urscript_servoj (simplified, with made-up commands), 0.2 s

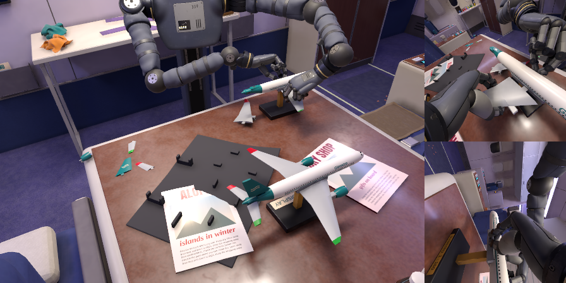R joints 45 -6 -74 94 32 -35 -32, 390 321 849, 53 55 -64, -40 83 38, 3, tips 15 38 124, 24 54 127, 6 56 125, -10 40 66, -21 39 59. L joints 82 53 -91 63 129 -90 -75, 517 336 831, -30 -1 -95, -3 100 0, 38, tips 15 -19 124, 24 -76 125, 6 -68 126, -10 -43 56, -22 -42 51. Torso joints 586. Base. Camera 1473 -68 1444, -78 7 -62, 14 99 -7
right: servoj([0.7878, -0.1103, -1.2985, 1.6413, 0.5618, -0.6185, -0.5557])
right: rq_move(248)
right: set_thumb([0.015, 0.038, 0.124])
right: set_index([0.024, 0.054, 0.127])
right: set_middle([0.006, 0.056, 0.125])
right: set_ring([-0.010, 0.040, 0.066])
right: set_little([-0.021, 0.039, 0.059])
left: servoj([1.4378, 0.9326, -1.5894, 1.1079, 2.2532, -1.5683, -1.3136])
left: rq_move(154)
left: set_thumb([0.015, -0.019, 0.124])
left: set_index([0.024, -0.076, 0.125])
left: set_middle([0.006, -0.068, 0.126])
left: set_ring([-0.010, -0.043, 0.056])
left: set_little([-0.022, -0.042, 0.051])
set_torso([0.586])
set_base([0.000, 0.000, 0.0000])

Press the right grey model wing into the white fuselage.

right: servoj([0.8066, -0.1070, -1.3092, 1.6354, 0.5677, -0.6074, -0.5398])
right: set_index([0.024, 0.058, 0.127])
right: set_ring([-0.010, 0.041, 0.066])
left: servoj([1.4377, 0.9366, -1.5895, 1.1157, 2.2536, -1.5659, -1.3105])
left: rq_move(193)
left: set_thumb([0.016, -0.029, 0.123])
left: set_index([0.023, -0.067, 0.124])
left: set_middle([0.006, -0.067, 0.125])
left: set_ring([-0.010, -0.042, 0.056])
left: set_little([-0.021, -0.041, 0.051])
set_base([0.000, 0.000, 0.0004])
